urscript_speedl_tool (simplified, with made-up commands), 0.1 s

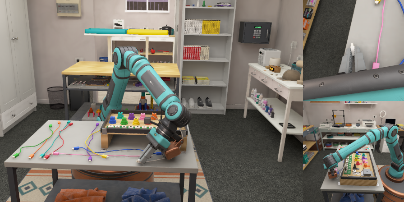R -24 550 1026, -61 76 -22, -34 0 94, 8. Camera 568, 1 29 96, 100 -2 0

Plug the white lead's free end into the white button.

speedl(in_tool([0.043, 0.011, -0.097, -0.06, -0.13, 0.12]), a=5)
rq_move(255)
